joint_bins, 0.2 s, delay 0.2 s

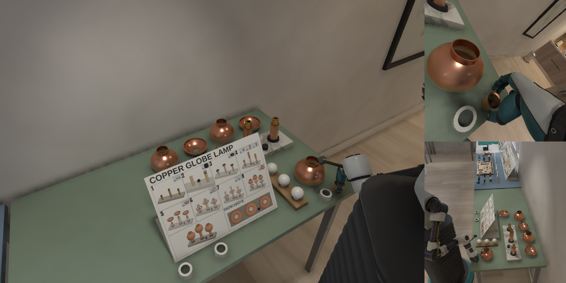R joints -48 18 118 -22 -86 120, 78 -404 39, 0 0 -100, -23 -97 0, 50, tips 15 14 125, 24 79 125, 7 80 125, -10 40 66, -22 39 60. Torso joints 457. Base. Camera 377 382 857, 19 -75 -64, -98 -21 -5

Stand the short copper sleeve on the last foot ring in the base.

128 128 128 128 128 128 90 128 130 127 128 125 128 128 125 128 128 128 128 128 128 128 128 128 128 128
